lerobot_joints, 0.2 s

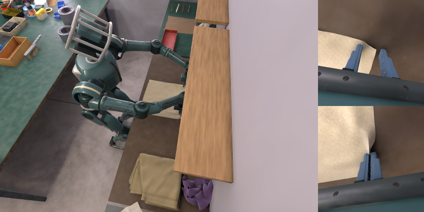R joints 83 4 -100 44 93 -78 -49, 592 -54 793, -1 0 -100, 100 -1 -1, 2. L joints 81 22 -91 48 87 -80 -62, 614 210 796, 0 -1 -100, 100 3 0, 36. Torso joints 328. Base. Camera 543 -713 1929, -9 52 -85, 99 17 0
{"right_j1.pos": 83.3, "right_j2.pos": 3.5, "right_j3.pos": -100.2, "right_j4.pos": 43.5, "right_j5.pos": 93.5, "right_j6.pos": -78.4, "right_j7.pos": -49.4, "right_grip.pos": 2, "left_j1.pos": 80.5, "left_j2.pos": 22.0, "left_j3.pos": -91.2, "left_j4.pos": 48.5, "left_j5.pos": 86.8, "left_j6.pos": -80.3, "left_j7.pos": -61.8, "left_grip.pos": 33, "t1.pos": 327.6, "forward.pos": 0.0, "left.pos": 0.0, "turn_left.pos": 0.0}

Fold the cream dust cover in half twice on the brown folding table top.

{"right_j1.pos": 82.9, "right_j2.pos": 3.3, "right_j3.pos": -100.3, "right_j4.pos": 43.1, "right_j5.pos": 93.5, "right_j6.pos": -78.3, "right_j7.pos": -49.5, "right_grip.pos": 4, "left_j1.pos": 80.4, "left_j2.pos": 21.6, "left_j3.pos": -91.2, "left_j4.pos": 47.7, "left_j5.pos": 86.8, "left_j6.pos": -80.2, "left_j7.pos": -62.1, "left_grip.pos": 33, "t1.pos": 327.4, "forward.pos": 0.0, "left.pos": 0.1, "turn_left.pos": 0.0}
